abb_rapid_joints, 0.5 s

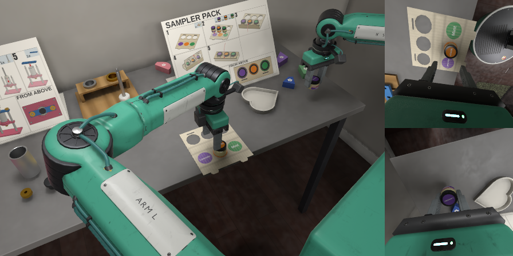R joints 101 81 -103 107 -89 87 -137, 495 -505 81, 0 0 -100, 30 95 0, 38. L joints 99 9 -102 92 98 -79 155, 543 -67 80, 1 0 -100, -96 28 0, 58. Torso joints 523. Camera 109 334 716, 56 -43 -71, -65 -76 -5
T_ROB_R: MoveAbsJ [100.6,81.2,-103.4,106.8,-89.5,86.7,-137.1], vmax, fine, tool0;
T_ROB_R: g_MoveTo 37.8;
T_ROB_L: MoveAbsJ [98.6,8.8,-102.3,91.9,97.9,-78.7,155.0], vmax, fine, tool0;
T_ROB_L: g_MoveTo 58.0;
Set_torso [522.9];

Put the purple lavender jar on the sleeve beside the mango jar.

T_ROB_R: MoveAbsJ [101.1,70.0,-104.9,113.4,-88.4,84.5,-107.1], vmax, fine, tool0;
T_ROB_R: g_MoveTo 0.0;
T_ROB_L: MoveAbsJ [99.5,23.1,-103.9,95.7,97.3,-79.1,144.4], vmax, fine, tool0;
